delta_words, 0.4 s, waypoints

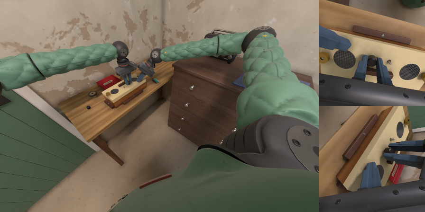R -150 453 638, -66 72 -23, -68 -70 -24, 0. L -211 445 603, 1 100 0, -64 0 -77, 21. Base. Head -28 49. Camera 546, 0 76 65, 100 0 0

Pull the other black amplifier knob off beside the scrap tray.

R down 11 tipright 1 L right 1 up 13 tipaway 0 close 21 B500500500
